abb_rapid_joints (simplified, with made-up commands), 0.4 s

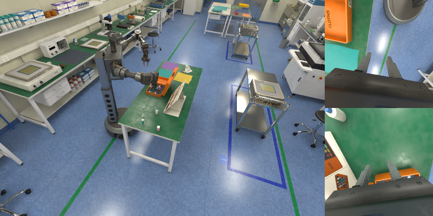R joints 97 41 -113 110 -71 -1 96, 484 -296 130, 1 0 -100, -88 47 0, 47. L joints 112 44 -119 127 -70 5 -129, 430 299 203, 1 0 -100, -88 47 0, 44. Torso joints 783. Base. Camera 287 -1807 1377, 15 71 -69, 99 -15 5
T_ROB_R: MoveAbsJ [97.2,41.1,-113.4,109.9,-70.5,-1.4,95.5], v10, fine, tool0;
T_ROB_R: g_MoveTo 46.8;
T_ROB_L: MoveAbsJ [112.4,44.3,-119.2,126.6,-70.1,4.7,-129.0], v10, fine, tool0;
T_ROB_L: g_MoveTo 44.4;
Set_torso [782.7];
Set_base [0.0,0.0,0.0];

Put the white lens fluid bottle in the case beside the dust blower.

T_ROB_R: MoveAbsJ [97.9,51.6,-116.0,104.6,-69.7,-0.4,79.9], v300, fine, tool0;
T_ROB_L: MoveAbsJ [111.6,44.3,-119.5,126.3,-69.7,3.9,-129.2], v10, fine, tool0;
Set_torso [788.2];
